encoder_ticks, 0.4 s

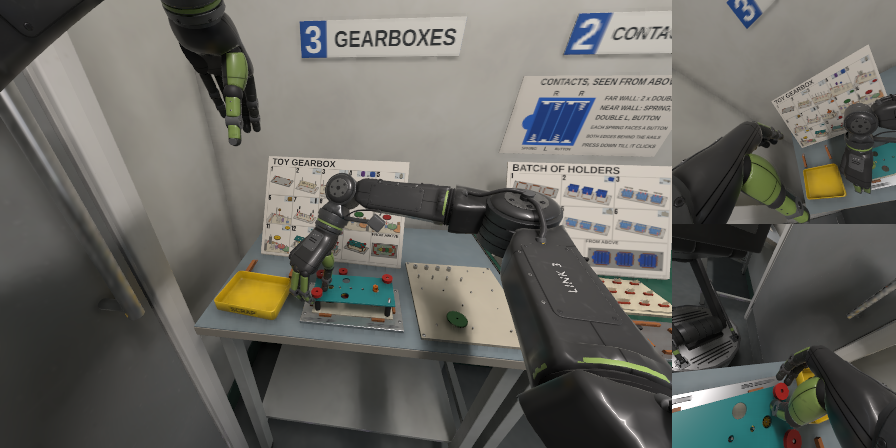R joints 104 43 -103 84 134 -77 -72, 469 -165 58, -1 -3 -100, -31 95 -2, 27, tips 15 26 125, 24 68 125, 6 68 125, -10 42 56, -22 41 51. L joints 128 -8 -71 38 86 -95 30, 516 -81 387, -1 0 -100, -94 33 1, 96, tips 15 12 123, 21 -106 124, 4 -106 125, -13 -107 122, -28 -104 102. Torso joints 259. Base. Camera 105 -41 445, 79 -37 -50, -42 -91 0
3231,2541,879,3007,3577,1172,1223,27,15,26,125,24,68,125,6,68,125,-10,42,56,-22,41,51,3507,1961,1235,2483,3022,963,2393,96,15,12,123,21,-106,124,4,-106,125,-13,-107,122,-28,-104,102,259,0,0,2048

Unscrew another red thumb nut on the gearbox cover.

3378,2646,723,3246,3378,1503,1814,30,15,24,125,24,68,125,6,68,125,-10,41,62,-21,39,57,3506,1963,1235,2486,3022,964,2394,96,15,12,123,21,-106,124,4,-106,125,-13,-107,122,-28,-104,102,260,0,0,2048
